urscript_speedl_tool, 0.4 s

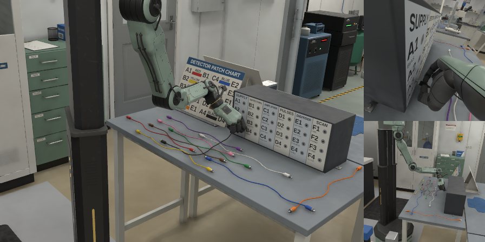R 300 792 1862, 31 92 26, 64 0 -77, 0, tips 23 41 128, 26 68 131, 8 54 76, -13 51 68. Base. Camera 831, 2 37 93, 100 -4 0

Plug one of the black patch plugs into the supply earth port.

speedl(in_tool([0.010, 0.005, 0.003, 0.00, 0.00, 0.00]), a=5)
rq_move(255)
set_thumb([0.002, 0.007, -0.003])
set_index([0.000, -0.006, -0.005])
set_middle([0.000, 0.000, 0.000])
set_ring([0.000, 0.000, 0.000])
set_base([0.000, 0.000, 0.000])
